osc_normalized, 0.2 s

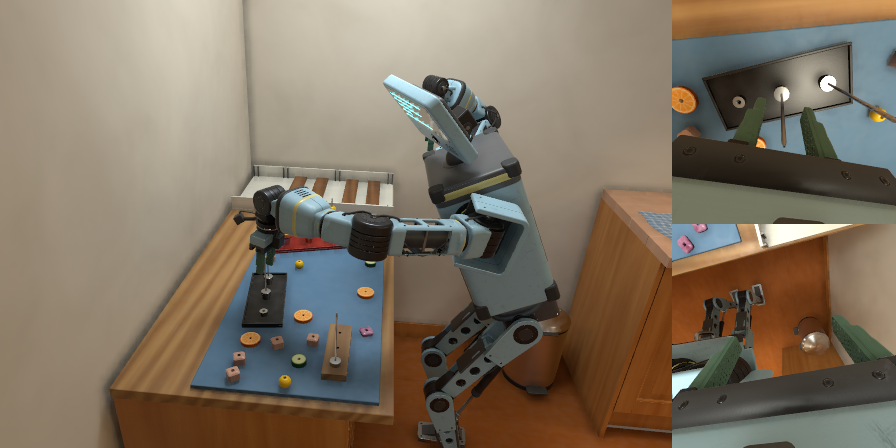R 157 -395 1195, 0 0 -100, 1 -100 0, 110. L 641 249 1010, 12 -4 -99, -31 -95 0, 42. Base. Camera 339 1461 1761, 8 -89 -45, -99 -10 2

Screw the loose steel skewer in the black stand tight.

[0.000, 0.000, 0.000, 0.000, 0.000, 0.000, -1.00, -0.005, -0.001, -0.001, -0.044, -0.149, 0.152, 0.23, 0.000, 0.000, 0.000]
